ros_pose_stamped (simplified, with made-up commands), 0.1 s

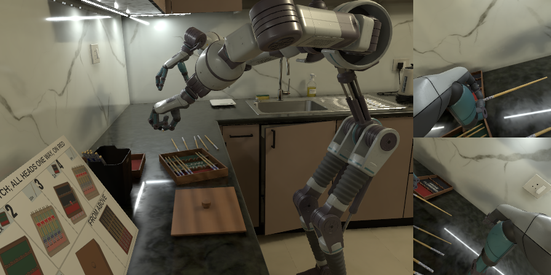R 676 -331 1065, 0 0 -100, 100 0 0, 119, tips 21 -14 152, 30 130 154, 6 130 154. L 764 18 936, 17 -27 -95, -99 -8 -15, 0, tips 25 -50 133, 27 -70 135, 9 -55 81. Base. Camera 814 1361 1284, -16 -95 -28, -98 18 -4
right_pose: {position: {x: 0.6761, y: -0.3314, z: 1.0648}, orientation: {x: 0.707, y: 0.707, z: -0.002, w: 0.000}}
right_gripper: {position: 0.1190}
right_thumb: {thumb_x: 0.0213, thumb_y: -0.0136, thumb_z: 0.1519}
right_index: {index_x: 0.0299, index_y: 0.1297, index_z: 0.1536}
right_middle: {middle_x: 0.0057, middle_y: 0.1304, middle_z: 0.1545}
left_pose: {position: {x: 0.7635, y: 0.0180, z: 0.9363}, orientation: {x: 0.720, y: -0.675, z: 0.154, w: 0.041}}
left_gripper: {position: 0.0000}
left_thumb: {thumb_x: 0.0247, thumb_y: -0.0500, thumb_z: 0.1331}
left_index: {index_x: 0.0271, index_y: -0.0702, index_z: 0.1353}
left_middle: {middle_x: 0.0089, middle_y: -0.0552, middle_z: 0.0809}
base: {forward: 0.0000, left: 0.0000, turn_left: 0.000}

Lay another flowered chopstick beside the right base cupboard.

right_pose: {position: {x: 0.6763, y: -0.3316, z: 1.0665}, orientation: {x: 0.707, y: 0.707, z: -0.001, w: 0.001}}
right_index: {index_x: 0.0300, index_y: 0.1295, index_z: 0.1536}
right_middle: {middle_x: 0.0057, middle_y: 0.1302, middle_z: 0.1545}
left_pose: {position: {x: 0.7518, y: -0.0201, z: 0.8982}, orientation: {x: 0.729, y: -0.668, z: 0.129, w: 0.077}}
left_gripper: {position: 0.0005}
left_thumb: {thumb_x: 0.0253, thumb_y: -0.0519, thumb_z: 0.1324}
left_index: {index_x: 0.0273, index_y: -0.0676, index_z: 0.1340}
left_middle: {middle_x: 0.0089, middle_y: -0.0546, middle_z: 0.0811}
base: {forward: -0.0001, left: 0.0001, turn_left: 0.000}
